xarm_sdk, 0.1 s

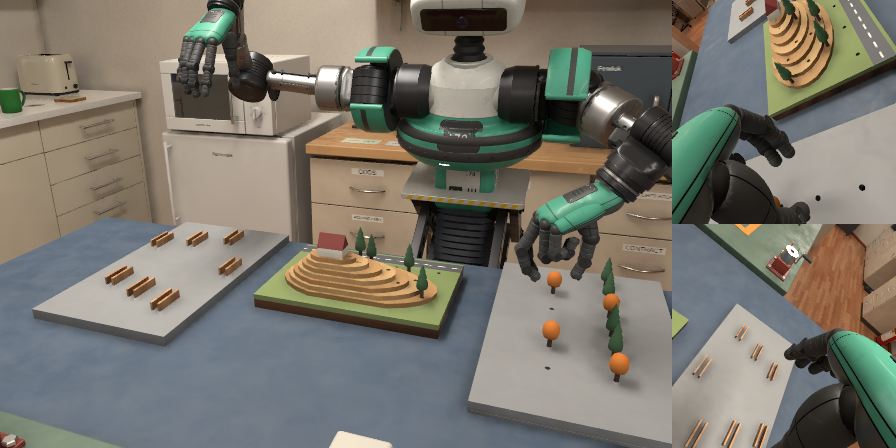R 431 -392 323, 0 0 -100, 100 0 0, 96, tips 15 -12 123, 21 106 124, 4 106 125, -13 107 122, -28 104 102. L 563 214 102, -1 -1 -100, -25 97 -1, 42, tips 15 -18 124, 24 -75 125, 6 -75 125, -10 -40 66, -22 -39 60. Base. Camera 1365 199 453, -87 -34 -35, -36 93 -2
right.set_servo_cartesian([430.9, -391.8, 323.4, 179.8, 0.3, 90.1])
right.set_gripper_position(850)
right.move_thumb(15.0, -12.0, 123.1)
right.move_index(21.1, 105.7, 124.2)
right.move_middle(4.0, 106.3, 125.3)
right.move_ring(-12.5, 106.7, 121.6)
right.move_little(-28.1, 104.4, 102.2)
left.set_servo_cartesian([562.9, 214.4, 102.2, -179.6, -0.7, -165.8])
left.set_gripper_position(371)
left.move_thumb(15.1, -18.4, 123.9)
left.move_index(23.6, -75.1, 125.2)
left.move_middle(6.2, -75.4, 125.3)
left.move_ring(-9.8, -40.0, 66.2)
left.move_little(-21.7, -39.4, 59.5)
base.move(0.0, 0.0, 0.0)

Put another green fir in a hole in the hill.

right.set_servo_cartesian([431.0, -391.8, 323.4, 179.8, 0.3, 90.0])
left.set_servo_cartesian([568.1, 263.9, 92.7, -179.9, -0.4, -159.0])
left.move_thumb(15.2, -18.4, 123.9)
left.move_middle(6.1, -74.6, 125.3)
left.move_ring(-9.8, -40.3, 66.0)
left.move_little(-21.6, -39.4, 59.3)
